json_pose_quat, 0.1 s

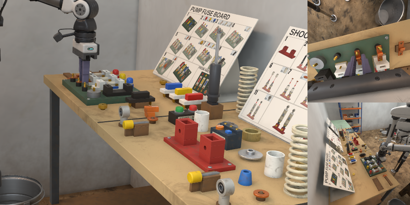R 578 -102 813, 0 1 -100, 57 82 0, 17. Base. Camera -728 -1085 1208, 84 46 -28, 50 -87 6
{"arm": {"position": [0.578, -0.102, 0.813], "rotation": [0.001, -0.296, -0.955, -0.003], "gripper": 0.017}, "base": [0.000, 0.000, 0.000]}

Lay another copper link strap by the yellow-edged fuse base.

{"arm": {"position": [0.578, -0.102, 0.812], "gripper": 0.024}}
